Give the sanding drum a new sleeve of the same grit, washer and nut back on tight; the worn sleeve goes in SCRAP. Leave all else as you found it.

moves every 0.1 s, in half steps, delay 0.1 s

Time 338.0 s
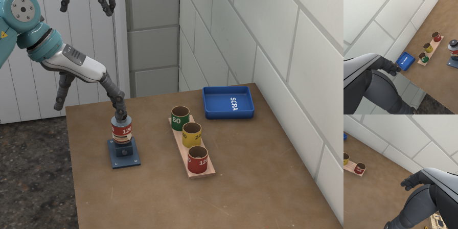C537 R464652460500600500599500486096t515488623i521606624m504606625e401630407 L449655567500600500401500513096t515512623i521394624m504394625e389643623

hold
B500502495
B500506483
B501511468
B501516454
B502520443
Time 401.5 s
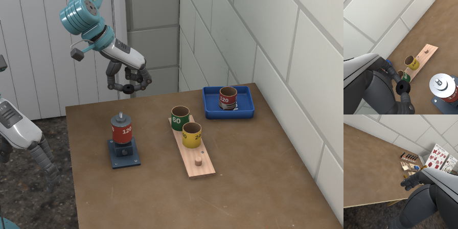C537 R441661427500600500585500447096t515488623i521606624m504606625e368655412 L476687522500600500400500494014t517476607i518438609m507456563e451642594

L478514436502476499500
L486524460502482499500e513516438
L494522481500490500500
L498514494
hold
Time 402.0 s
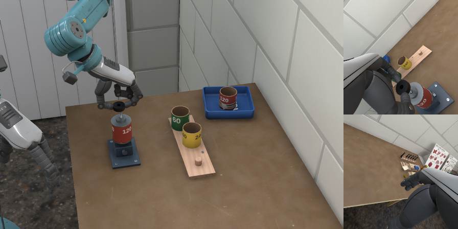C537 R441661427500600500585500447096t515488623i521606624m504606625e368655412 L473692512500600500402500480014t517476607i518438609m507455563e455646580

L501502502
hold
hold
L503504501t498496497
L503508501
L503508501
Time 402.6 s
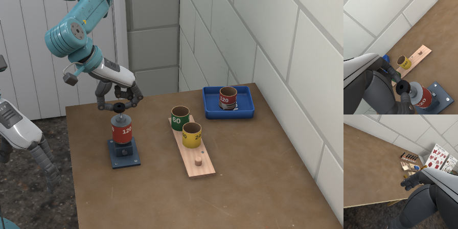C537 R441661427500600500585500447096t515488623i521606624m504606625e368655412 L473693512500600500402500481014t517476607i518438609m507455563e455646580

L503506501
L503506501
L500506500
hold
hold
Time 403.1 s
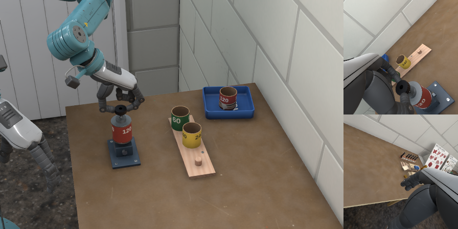C537 R441661427500600500585500447096t515488623i521606624m504606625e368655412 L473694513500600500402500481014t516476607i518438609m507455563e454647581

hold
L500504500
L500510500
L500510500
L500508500500504500500
L500504500500526500500
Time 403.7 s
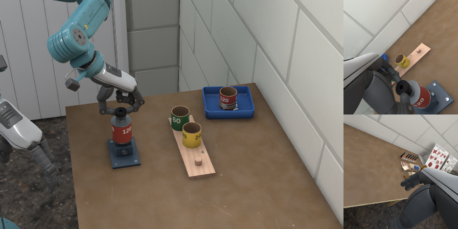C537 R441661427500600500585500447096t515488623i521606624m504606625e368655412 L473696512500600500402500481014t516476607i518438609m507455563e454648581

L501502497500554500500
L501502497500584500500
L500504496501604502500e475468586
L500504496501610502500
L498504496501610502500
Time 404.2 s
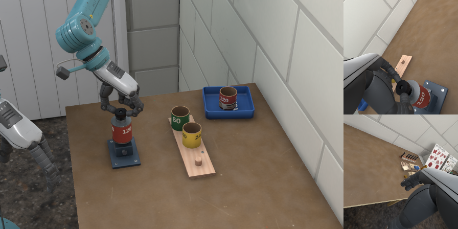C537 R441661427500600500585500447096t515488623i521606624m504606625e368654412 L474696512500600501411500546014t516476607i518438609m507455563e449642598

L498504496500600500500e487472536
L498502496498590501500
L498500496498570501500
L499500498498536501500
hold
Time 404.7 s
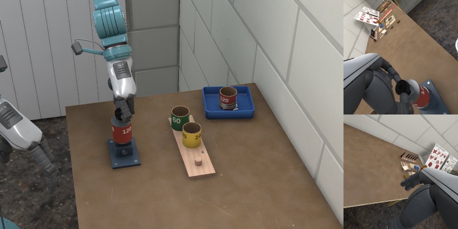C537 R441661427500600500585500447096t515488623i521606624m504606625e368655412 L474697511500600500469500595014t516476607i518438609m507455563e448638603

hold
hold
L498500501t499498499i501507497
L497498503500496500500t500499500i500501500
L496496506500476500500t500501500i500499500
L496496506502452499500t500502500i500499500
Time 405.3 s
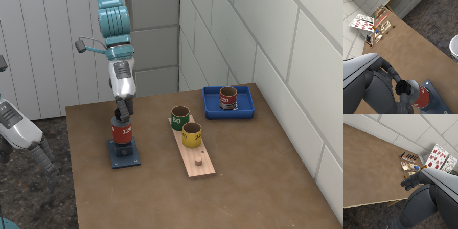C537 R441661427500600500585500447096t515488623i521606624m504606625e368655412 L474696511500600500467500594015t515476607i517436610m507455563e447637603

L498492505502430499500t500503499i500499499
L500490504500414500500t500504500i500499499
L501486502499406498500t499507500i499491498m500501504
L501486502499404498500t499511507i498484498m500500506e526510442
L500490500499402498500t500513513i498480507m500500507
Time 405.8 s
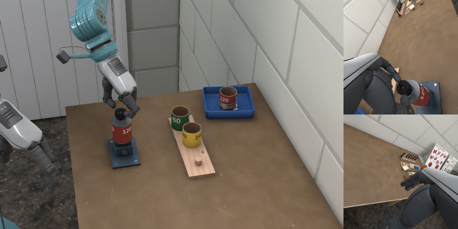C537 R441661427500600500585500447096t515488623i521606624m504606625e368655412 L473694512499600500414499551025t515482607i517429609m507456565e451640596

L500496500499402498500t500516516i499483517m500500506
L498500501500402500500t502512511m500501505
L498500501502408499500t502506505e519514410
L497500499502438499500t500500501m500500502
hold
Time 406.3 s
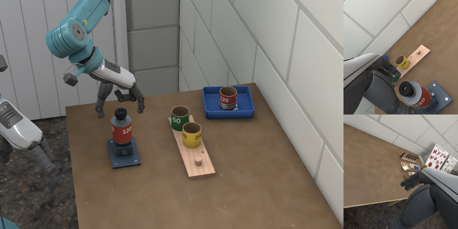C537 R441661427500600500585500447096t515488623i521606624m504606625e368655412 L473693512500600499405500469053t517500625i515408625m507457573e456645576

L498500501
hold
L496500500
L458500504e504480494
L420500510501500502500e507466486
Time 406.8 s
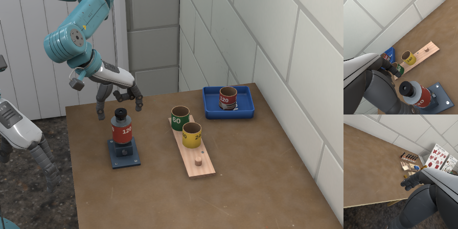C537 R441661427500600500585500447096t515488623i521606624m504606625e368655412 L471693512500600500407500464051t515498625i515409625m507456574e456643575

L447500498e507468480
L502502480e507472475
L525502466e507472469
L515500459e505472461
L496498458e504474457
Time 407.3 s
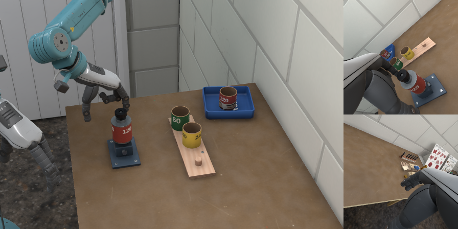C537 R441661428500600500585500447096t515488623i521606624m504606625e368655412 L465693509500600500407500463053t515498625i514404625m507456574e458635568

L477500466i502507501e502476458
L465500484i501509502e500476470
L461500501i499510501e499476483
L467500520i498508501e500474500
L480502534i498505500e500474515
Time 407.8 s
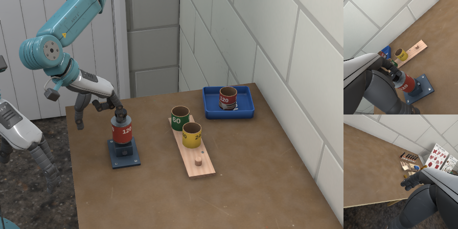C537 R441661427500600500585500447096t515488623i521606624m504606625e368655412 L459693504500600500407500464050t515498625i518410626m507456574e458629562

L500502537i498500500e500482530
L517502532i499496500e499490535
L531500517i499494499
L538502504i500491499
L535500481i501491499
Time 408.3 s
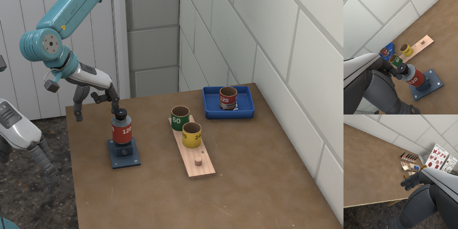C537 R441661427500600500585500447096t515488623i521606624m504606625e368655412 L461693512500600500407500463048t515498625i513414626m507456574e458626569

L524500464i503493499
L503500460
L485500463i502503501
L470500475i501506501
L462500492i500509502
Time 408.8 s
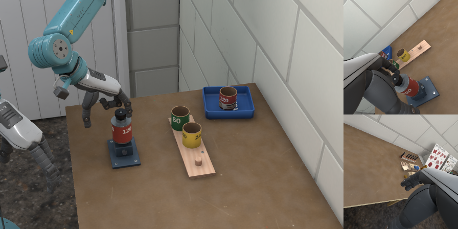C537 R441661427500600500585500447096t515488623i521606624m504606625e368655412 L464694504500600500407500464055t515498625i517400624m507456574e458627562

L464500513i499510502
L474502530i498508501e500496515
L493504540i497504500
L510502535i497500500
L527502523i497497500
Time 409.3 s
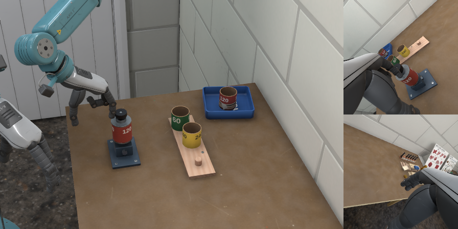C537 R441661427500600500585500447096t515488623i521606624m504606625e368654412 L458694509500600500407500464048t515498625i517415626m507456574e458626567

L539502510i497494499
L539500490i499491499
L530500473i501491499
L516500472i503496500
Li503500500
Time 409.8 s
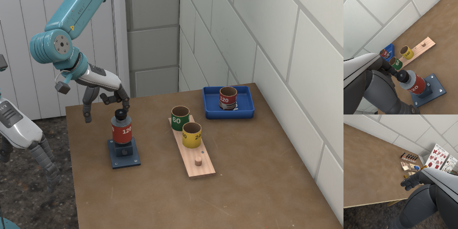C537 R441661427500600500585500447096t515488623i521606624m504606625e368654412 L466694508500600500407500463053t515499625i513404625m507456574e458626567

Li503503500
hold
L498500496i502505501
L494498485i501506501
L487498473
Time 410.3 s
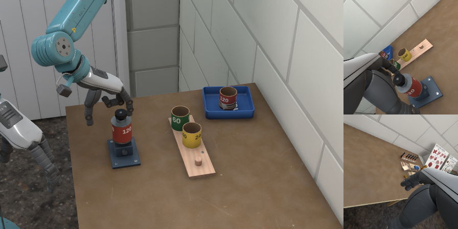C537 R441661427500600500585500447096t515488623i521606624m504606625e368654412 L466694508500600500407500464053t515498625i516404624m507456574e458626566

L474500474i500508501
L464500487i499509502
L464500506i498509501e500496489
L470502521
L485500532i497502500
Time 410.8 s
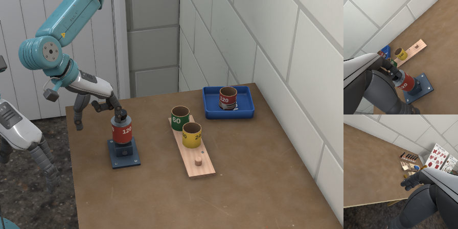C537 R441661427500600500585500447096t515488623i521606624m504606625e368655412 L459694504500600500407500464049t515498625i516412626m507456574e458627562

L501500534i499497500
L519500529i500495500
L530502520i500494499
L538502502i501492499
L536500483i502491499
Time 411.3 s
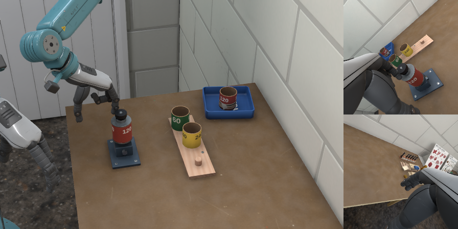C537 R441661427500600500585500447096t515488623i521606624m504606625e368655412 L461694512500600500407500463049t515499625i514413626m507456574e458627569

L523500467i503494500
L505500459i503499500
L487500464i502503501
L473500472i501506501e499498466
L460500486i500508501e498498475
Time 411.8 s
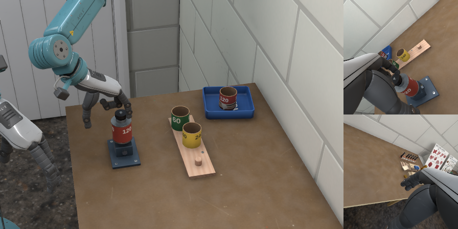C537 R441661427500600500585500447096t515488623i521606624m504606625e368655412 L464694504500600500407500464055t515498625i517400624m507456574e458627562

L453498496i499509501e499500481
L478494490i499508501
L516488476i498503500
L542486482i498500500
L549486503i498498500
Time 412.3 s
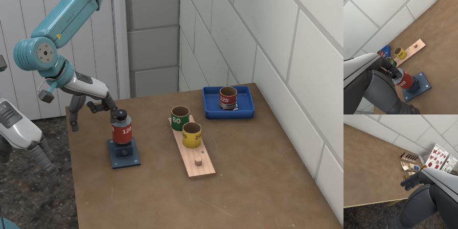C537 R441661427500600500585500447096t515488623i521606624m504606625e368654412 L460692500500600500407500464050t515499625i516411626m507456574e458626558

L549484536
L546484559
L536490555e498486564
L522494537
L509496516
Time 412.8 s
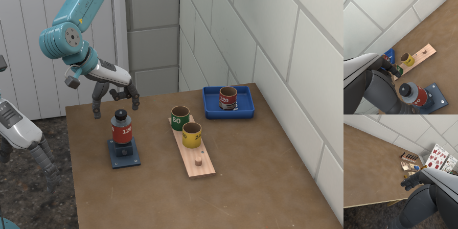C537 R441661427500600500585500447096t515488623i521606624m504606625e368655412 L472689510500600500407500464051t515499625i515408626m507456574e458623572

L504498505
hold
hold
hold
Lt500501500i501498500m499500504
Lt500505500i504493500m499497520
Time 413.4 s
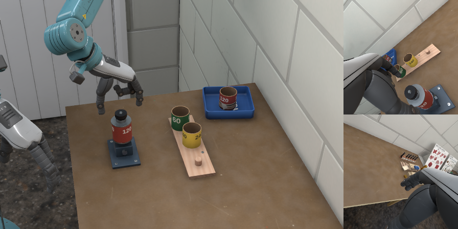C537 R441661427500600500585500447096t515488623i521606624m504606625e368654412 L473689512500600500407500464051t515499625i515408626m506457575e458623573

Lt500510499i506489499m498475542
Lt500512499i507489499m500451546
Li505492499m501442530
Lt500505499m502462509
Lm501480500
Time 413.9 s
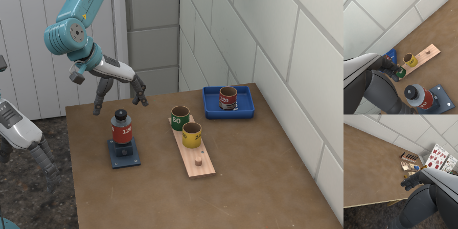C537 R441661427500600500585500447096t515488623i521606624m504606625e368654412 L473689512500600500407500464096t515512623i523395624m506401626e458623573

hold
hold
hold
L500502500t500491502i501505501m500505500
L500504500t500488502i501511501m500511500
L500506500t500486501i500510500m500512500
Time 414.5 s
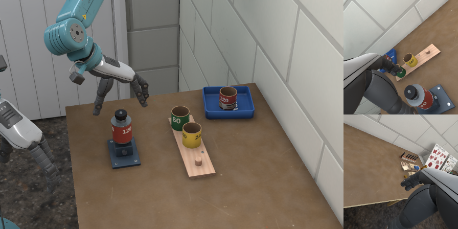C537 R441661427500600500585500447096t515488623i521606624m504606625e368654412 L473689512500600500407500464090t515505625i524402627m506399625e458623573

L500506500t500489500i500506499m500512500
L500506500t500491500i500507499m500512500
L500506500t500490500i500510500m500512500
L500508500t500489500i500511500m500512500
L500508500t500491500i500511500m500512500
